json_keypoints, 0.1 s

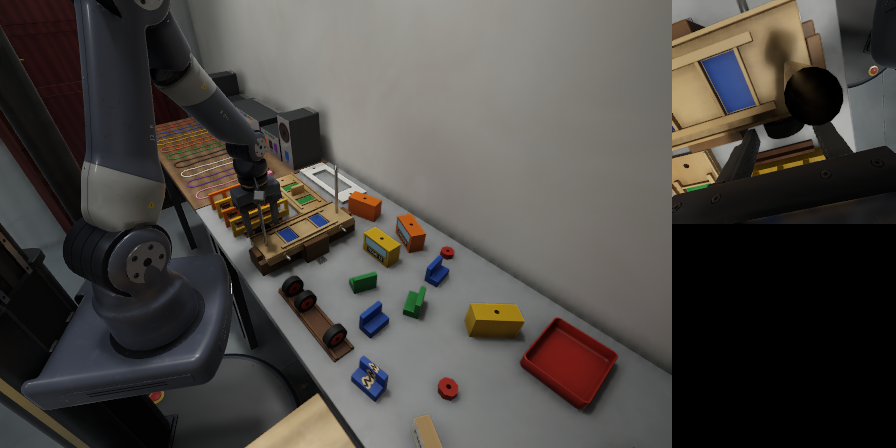R 247 265 71, 0 -1 -100, -89 -46 0, 62. Base. Camera 337 -426 594, 12 78 -62, 99 -16 -2
{"arm": {"points": [247.0, 265.9, 191.1, 283.8, 284.2, 71.1, 210.9, 246.2, 71.1]}, "base": [0.0, 0.0, 0.000]}

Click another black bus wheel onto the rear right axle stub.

{"arm": {"points": [247.6, 265.8, 233.6, 284.3, 284.1, 113.6, 211.4, 246.1, 113.7]}, "base": [-0.1, 0.1, 0.000]}
